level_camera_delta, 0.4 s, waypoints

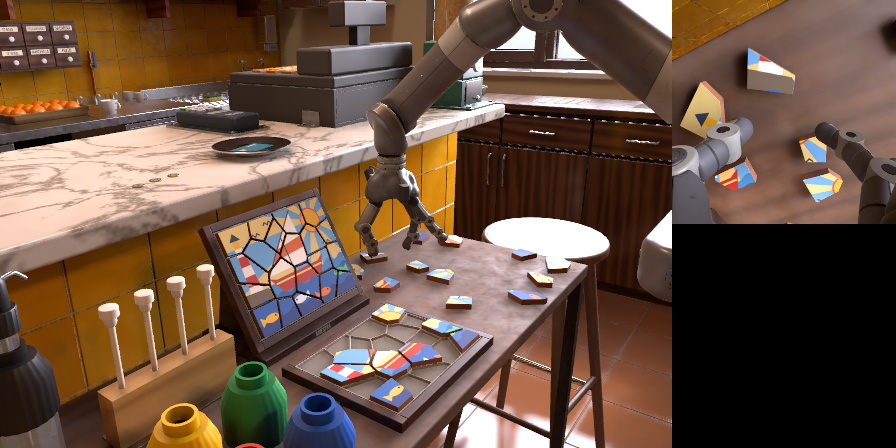R 108 463 1192, 0 100 4, 91 -2 41, 62, tips 0 -43 176, 30 125 157, 0 42 178, -30 117 164. Base. Camera 517, -1 33 94, 100 3 0

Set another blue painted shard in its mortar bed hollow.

R468508536501506503501t500500500i500500500m500500500r500504496 B500500500
